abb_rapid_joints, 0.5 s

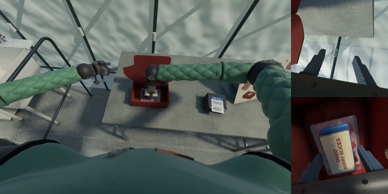R joints 63 30 -99 106 60 -76 -8, 611 -7 65, 0 0 -100, -100 1 0, 75. L joints 36 64 -66 115 23 -21 42, 729 265 183, 70 -50 -51, 58 82 -1, 60. Torso joints 910. Base. Head 3 60. Camera 130 8 832, 50 3 -87, 6 -100 0
T_ROB_R: MoveAbsJ [63.0,29.9,-98.8,106.2,60.2,-76.3,-7.8], vmax, fine, tool0;
T_ROB_R: g_MoveTo 75.4;
T_ROB_L: MoveAbsJ [36.2,63.9,-66.2,114.8,23.0,-21.4,41.7], vmax, fine, tool0;
T_ROB_L: g_MoveTo 59.9;
Set_torso [910.4];
Set_base [0.0,0.0,0.0];
Set_head [3.2,59.7];

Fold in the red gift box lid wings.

T_ROB_R: MoveAbsJ [66.8,32.5,-97.3,113.4,63.5,-80.1,-5.2], vmax, fine, tool0;
T_ROB_L: MoveAbsJ [36.2,63.9,-66.2,114.9,23.0,-21.5,41.8], vmax, fine, tool0;
Set_head [3.1,59.6];
